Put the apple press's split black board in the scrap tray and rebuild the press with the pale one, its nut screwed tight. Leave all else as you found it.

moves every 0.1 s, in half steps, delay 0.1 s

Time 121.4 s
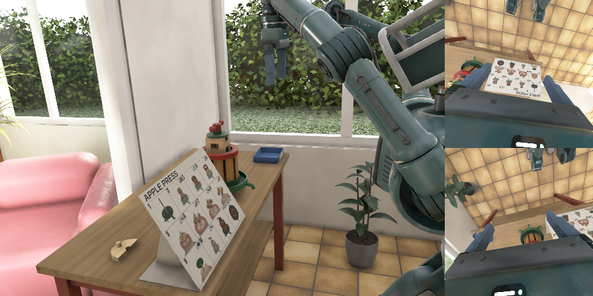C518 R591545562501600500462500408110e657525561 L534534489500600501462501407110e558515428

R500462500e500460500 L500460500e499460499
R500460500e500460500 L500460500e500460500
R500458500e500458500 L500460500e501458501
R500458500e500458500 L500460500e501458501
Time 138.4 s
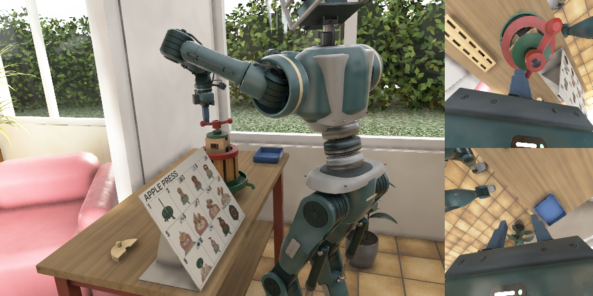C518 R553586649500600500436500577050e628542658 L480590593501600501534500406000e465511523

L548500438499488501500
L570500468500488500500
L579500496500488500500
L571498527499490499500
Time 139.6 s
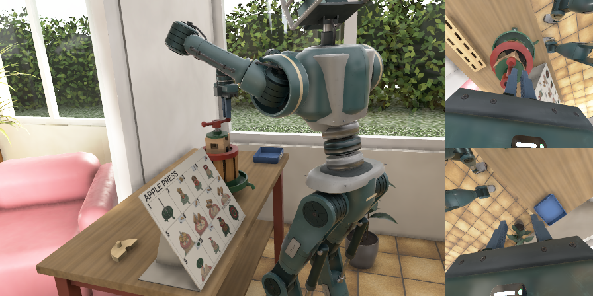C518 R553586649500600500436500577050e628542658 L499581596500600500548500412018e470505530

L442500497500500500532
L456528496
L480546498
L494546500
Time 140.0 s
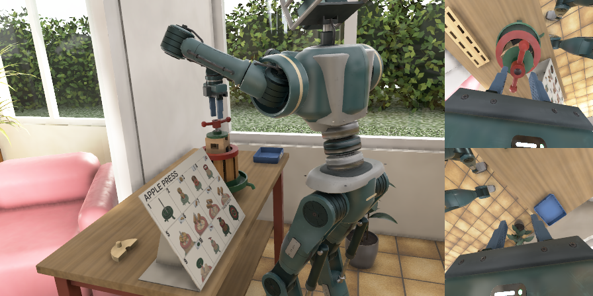C518 R553586649500600500436500577050e628542658 L490585595500600500548500412050e467509527

L500536500
L500522500
L500508500500500500460
L501500501500500500460
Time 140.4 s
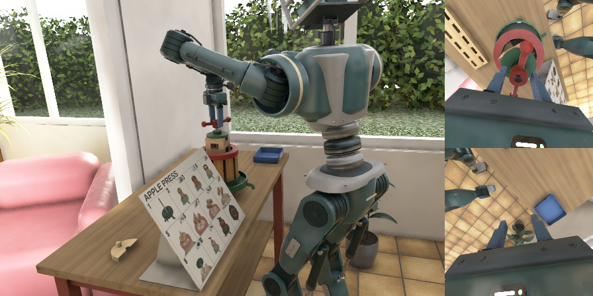C518 R553586649500600500436500577050e628542658 L490590595500600500548500413045e466511528

L501500501500500500460
L500500500500500500464
hold
hold
L501500499500494500500
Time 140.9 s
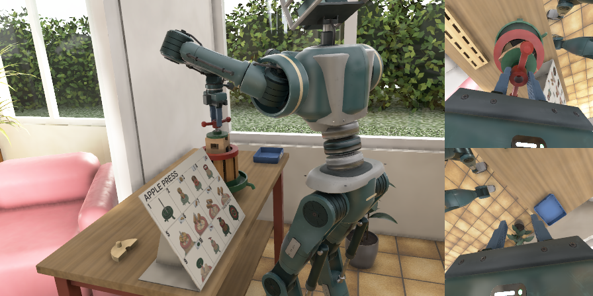C518 R553586649500600500436500577050e628542658 L490590596500600500548500413034e466511528

L501496499500462500500e507486501
L501494499500426500500
L501492499500410500500
L501492499500408500500e513478501
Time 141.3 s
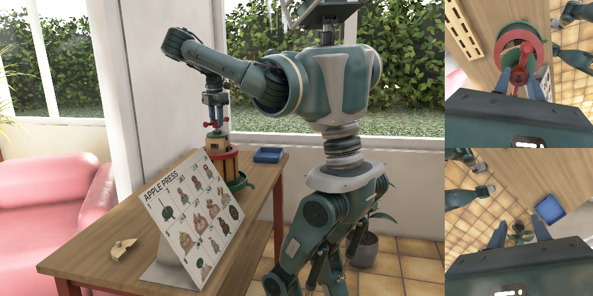C518 R553586649500600500436500577050e628542658 L490590596500600500577500436034e468509529

L501492499501408501500e510482501
L501492499501408501500e500498497
L501492499501408501500e503494497
L501496499500408500500e503496500
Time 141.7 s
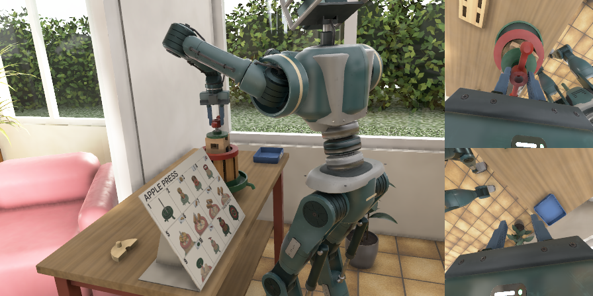C518 R553586649500600500436500577050e628542658 L490590595500600500600500501034e469507529

L500498500500410500500e500500500
L501498499500416500500
L501498499500448500500
L500498500500482500500
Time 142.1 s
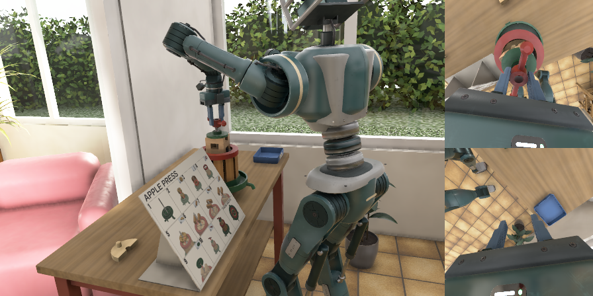C518 R553586649500600500436500577050e628542658 L490589595500600500580500560034e469506529

hold
hold
R486500489 L501482499
R468502475 L499464499
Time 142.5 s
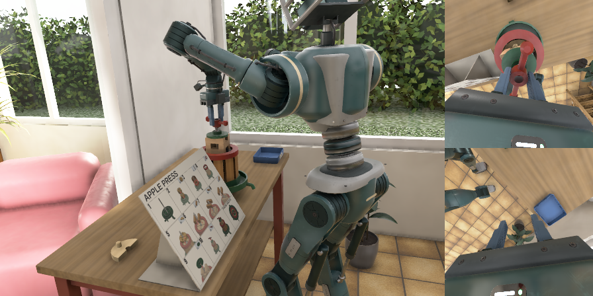C518 R553586649500600500436500577050e626542658 L490589595500600500578500563034e469505528

R447502454 L491446494
R427502438 L480440483
R417504431 L456458465
R413504429 L431484447
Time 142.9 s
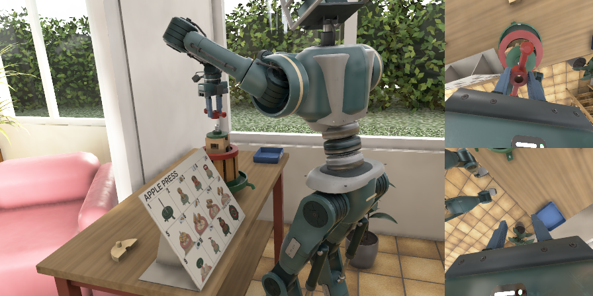C518 R540587638500600500436500577050e609542657 L487578593500600500578500562034e469503520

R411502428 L418498438e468540421
R412502426 L415500435e468554419
R414504428 L414502434e476554421
R415504429 L415506435e488542429
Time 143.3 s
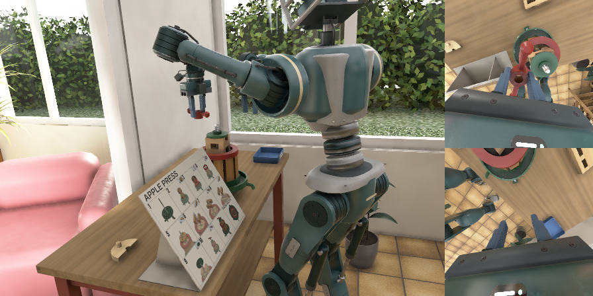C518 R521588622501600500436500577050e587542650 L469577579500600500578500563034e462513502

R415502429 L418522438e490546438
R415502429 L423538442e492550448
R415504429 L431556447e495548456
R421504435 L440570453500500500500
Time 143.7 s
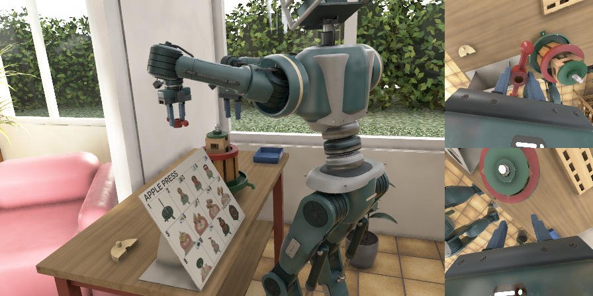C518 R502588606501600500436500577050e567541636 L451584566500600500578500563034e461524490

R440502450 L450582460e495548476
R461500468 L456588465e495544485
R480500486 L458592468
L458592471
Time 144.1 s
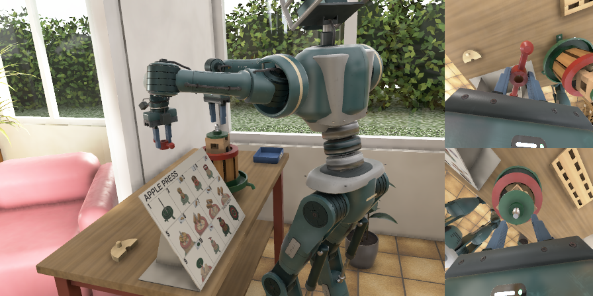C518 R490589596500600500436500577050e559540626 L440603557500600500578500562034e460533486

L458590468e496540499
L458590468
L458590468
L458590471500500500500
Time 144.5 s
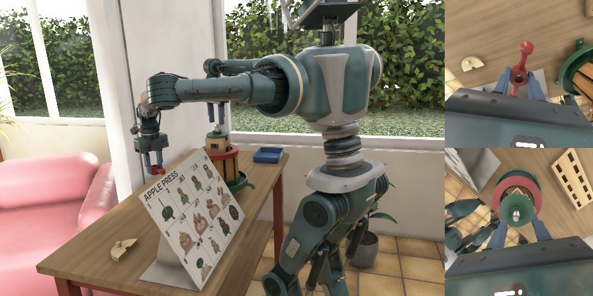C518 R490589596500600500436500577050e559540626 L430624550500600500578500563034e459541487

L458590471
L458590468
L460588470
L461582474
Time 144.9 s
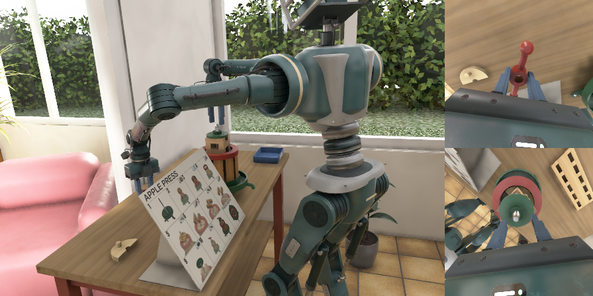C518 R490589596500600500436500577050e559540626 L421644543501600500578500563034e458549493

L471562481
L481540488
L490516496
L499502501
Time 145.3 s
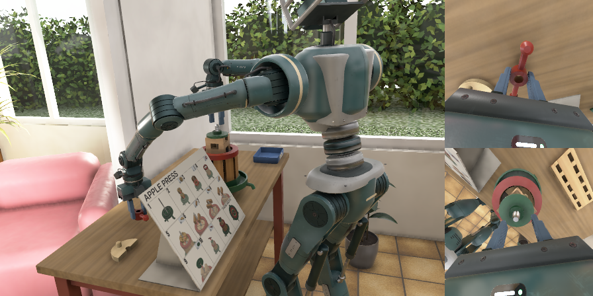C518 R490589596500600500436500577050e559540626 L415657538500600500578500563034e458555498

hold
hold
R500506494 L500512500
R498516490 L499528501
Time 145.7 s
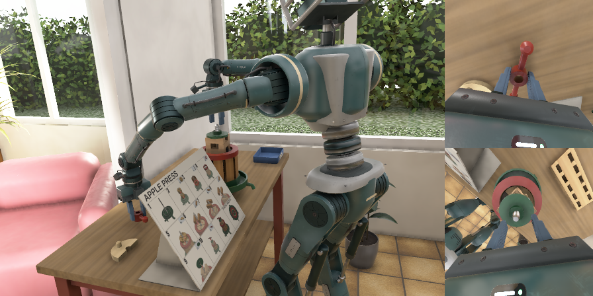C518 R490589596500600500436500577050e559541626 L415657539500600500578500563034e458556498

R498530490 L499534501
R499538496 L499530501
R501534499 L499518499
R501524499 L500506500
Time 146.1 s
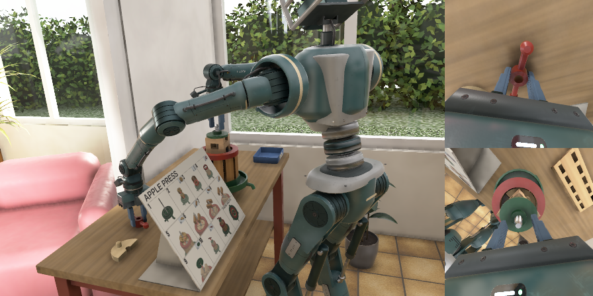C518 R490596595500600500436500577050e559544626 L415664539500600500578500562034e459561502

R500512500
R500506500
hold
hold
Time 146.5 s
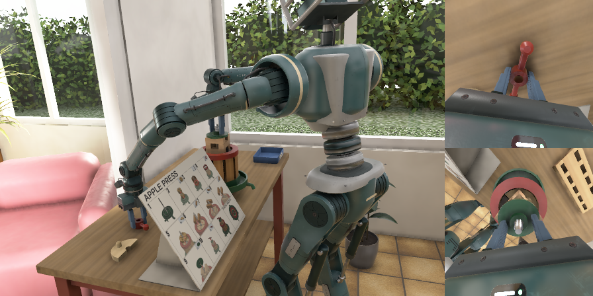C518 R490598594500600500436500577050e559545626 L415665539500600500578500563034e459561502

R500498500500500500460 L500500500500500500514
R500498500500500500460
R500500500500500500460
R500500500500500500463
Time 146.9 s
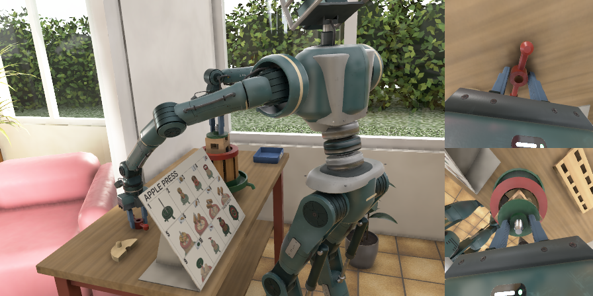C518 R490598595500600500436500577036e559545626 L415665539500600500578500563047e459561502

hold
hold
R500498500 L500498500
R500484500 L500484500
R500462500 L501466499500500500540e495470485
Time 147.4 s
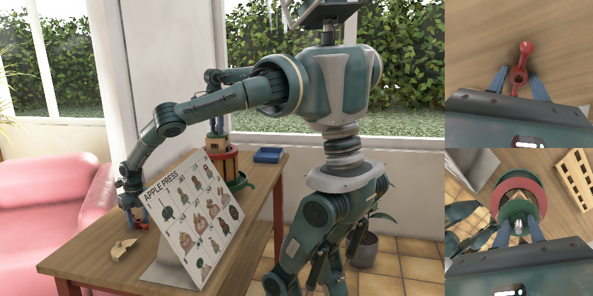C518 R490597595500600500436500577035e559545626 L415663539500600500578500562048e458560501

R500434500 L507442504500500500540e494454477
R503416500 L516426512501502499538
R510420510 L532420525503514500500
R522436527 L547420535504526501500
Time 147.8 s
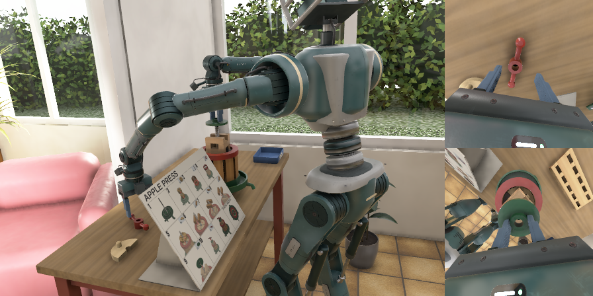C518 R491582595500600500436500577035e559536626 L419648542500600501581499559079e458549494

R540462553 L554420542507530501500
R559486574 L557420544506528500500
R568498585 L557420544506526500500
R568502585 L556420546506526500500
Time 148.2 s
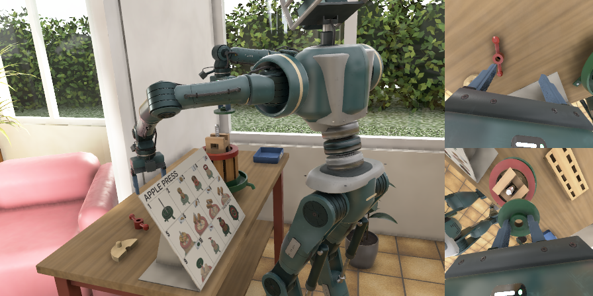C518 R502577610500600500436500577035e571535639 L431631551499600506592498540090e459542486

R568510582 L556420543506528500500
R566524581 L556422543506528500500
R562544577 L557422544506526500500e501472501
R553562568 L559420546506528500500
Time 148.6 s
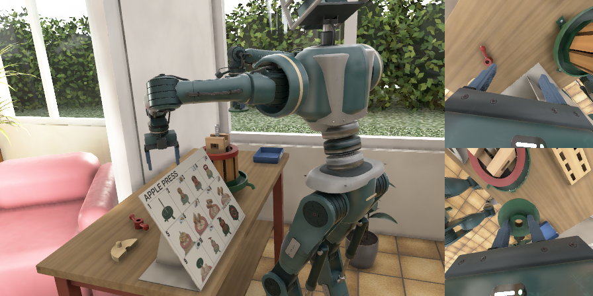C518 R516583628500600500436500577035e588540651 L444613561500599511598498520090e460537485

R545578557 L560424547506530500500
R538588547 L563430547506532500500
R535592542 L572442550506532500500
R532592542 L580454552506528500500
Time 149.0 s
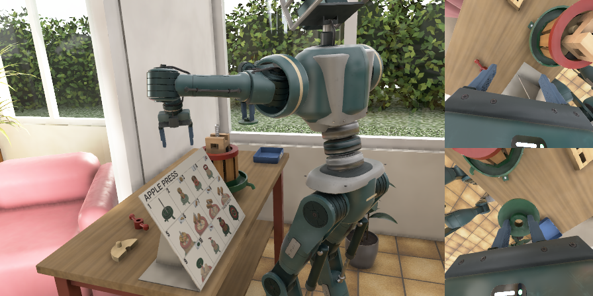C518 R525602639500600500436500577035e599549655 L458597572503599515600498496090e459533489

R532594542 L587470554506526500500
R533594540 L590486554506526500500e494480555
R533594540 L589498552506526500500e497478564
R533594540 L584502548506524500500
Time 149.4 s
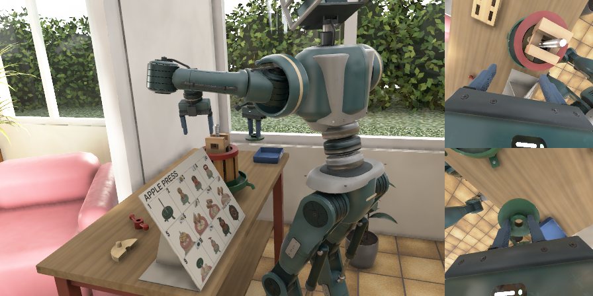C518 R533624648500600500436500577035e607559655 L478593583505598518597499476090e458528501

R533594540 L564504537506518500500
R532594539 L541504523503512500500
R532590539 L520502511
R530584538
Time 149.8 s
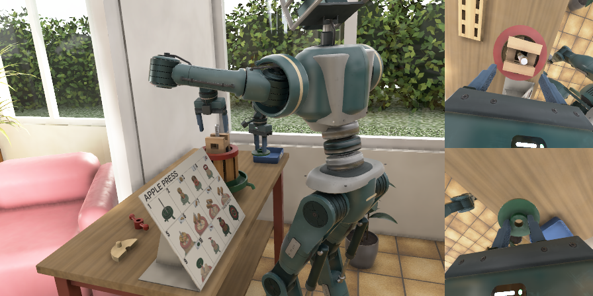C518 R540645657500600499436501577035e612567654 L488594589507598519594500467090e458527509

R522564529
R513540518
R506516508
hold
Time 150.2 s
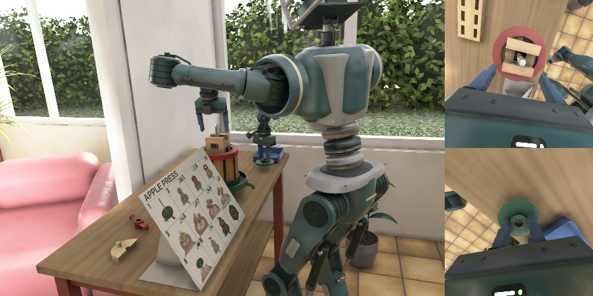C518 R543656662500600499436500577035e612572652 L488594589507598519594500467090e458527509

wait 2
R500498500
R500506500 L500504500
R501520499 L500512500
R501530499 L500524500501502501500
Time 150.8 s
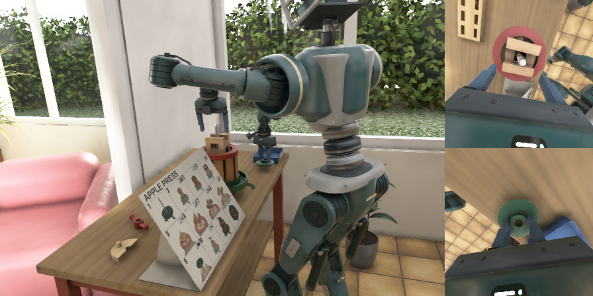C518 R543657662500600500436500577035e612573652 L488595589507598519594500467090e458528509

R500534500 L500534500
R500526500 L499536499
R500512500 L499528499
L500518500
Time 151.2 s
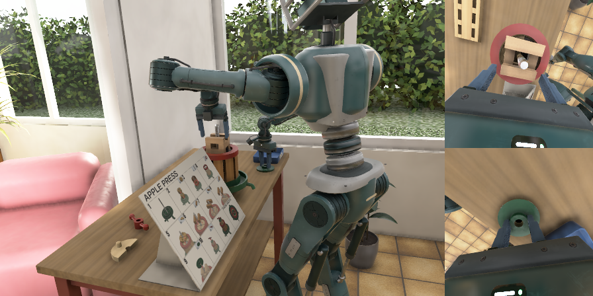C518 R543664661500600499436501577035e610575650 L488602589507598520594500466090e457531510

L500508500
L500504500
hold
R501502501501500501515 L500500500500500500460
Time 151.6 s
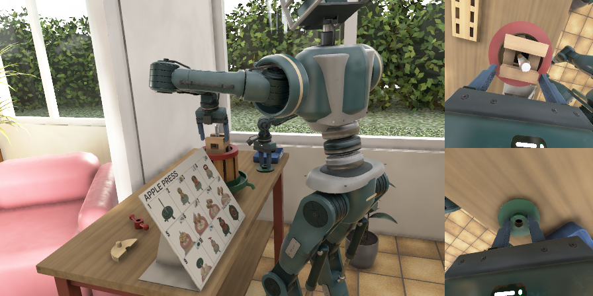C518 R543664661500600499436501577035e610575650 L488604589507598520594500466090e457531510

L500498500500500500460
L500498500500500500460
L500500500500500500460
L500500500500500500490
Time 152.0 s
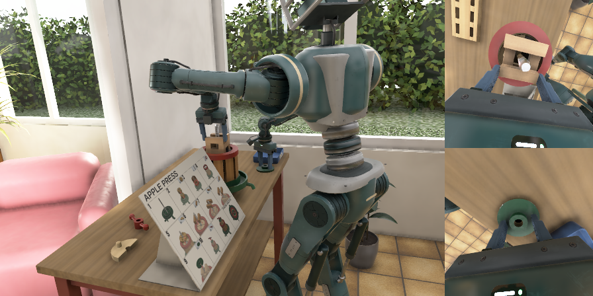C518 R543664662499600500436500577050e611575650 L488603589507598520594500466075e457531510

L500500500500500500490
R500492500 L500492500500500500490
R499474499 L500476500
R496450496500500500539 L489466495
R491430489 L466464486
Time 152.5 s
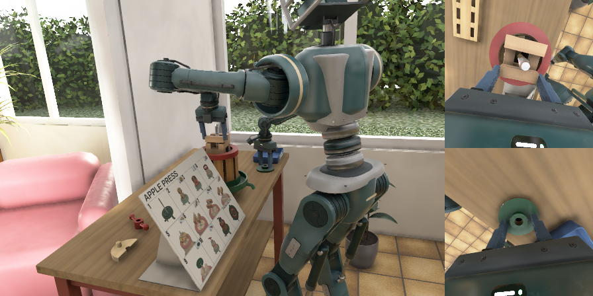C518 R543660661499600500436500577050e612573652 L487600589507598520594500466075e457530509

R481418476497494500500 L440472476e502494455
R467412460496488501500 L417486467e503500445
R460412450494484503500e482462510 L406502462
R457412447494484503500 L405516461499500499500
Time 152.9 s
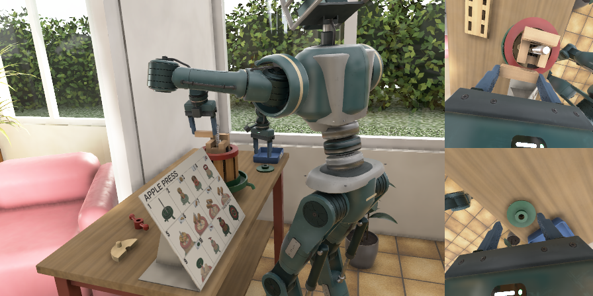C518 R538642655498600498431500573082e611565654 L473595583507598520594500466075e458530497

R455412446494484503500 L409530462
R457414444493484504500 L416546463
R458412446493486504500 L426562464
R458412446494486503500 L436576466
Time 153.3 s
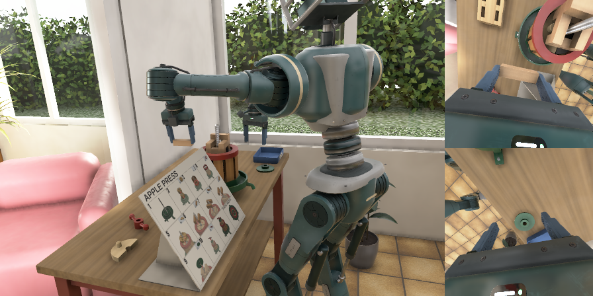C518 R529622643496600494423501564089e605558655 L453604575507598519594500466075e458536491

R457414444494484503500 L444584468
R454416444494482503500 L447586471
R451422441493482504500 L449586473e500522506
R444434434493482504500 L450586471e497524514
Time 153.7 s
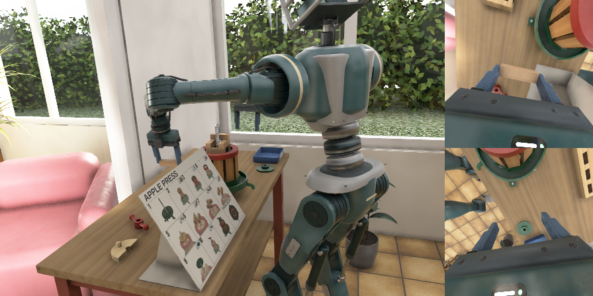C518 R519603631495599489416501554089e594551653 L441622568507598519594500466075e458542491

R437450428493484504500 L450586471e497530517
R429468421496484504500 L450588471e498532523
R428486419496486504500 L450586471
R427498421494486503500 L451582473
